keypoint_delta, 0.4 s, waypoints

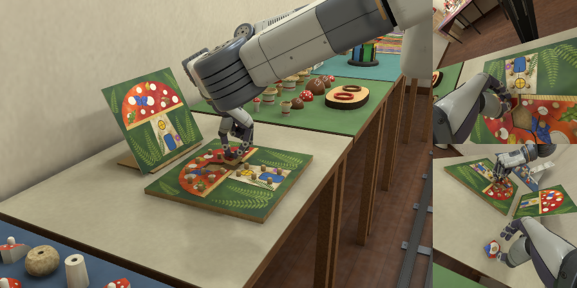R 56 415 1318, 0 100 -1, -48 -1 -88, 33, tips 15 22 124, 24 71 126, 6 71 125, -10 40 66, -22 39 59. L 29 432 996, -17 98 -1, -98 -17 -5, 4, tips 15 -36 124, 23 -54 124, 6 -57 125, -10 -41 61, -22 -40 55. Base. Camera 483, -1 38 92, 100 2 0

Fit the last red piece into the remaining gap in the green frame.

R500508503502500505497501498t500499500i500500500m500500500r500500500l500500499 L499502500505501500496499500t499496499i500500500m500503499r500500500l500500500 B500500500
